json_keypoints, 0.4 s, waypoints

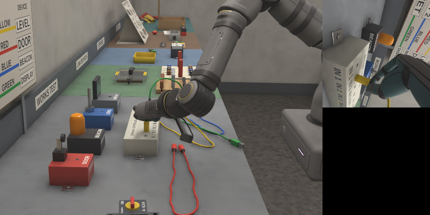R 538 -9 942, 5 -86 -51, 100 1 8, 0, tips 13 33 104, 14 47 106, 6 38 53. Base. Camera 474 1023 1290, 3 -96 -29, -100 -3 1
{"arm": {"points": [532.4, 93.9, 1003.4, 528.4, -9.1, 941.2, 548.4, -8.9, 942.7], "thumb": [12.5, 33.1, 103.7], "index": [13.6, 47.0, 105.5], "middle": [5.8, 37.9, 53.0]}, "base": [0.0, 0.0, 0.000]}

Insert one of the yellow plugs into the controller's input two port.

{"arm": {"points": [532.1, 94.1, 1003.6, 521.7, -8.9, 940.9, 554.5, -8.6, 943.5], "thumb": [13.1, 20.5, 104.4], "index": [12.8, 58.1, 105.0], "middle": [5.8, 36.5, 58.8]}}
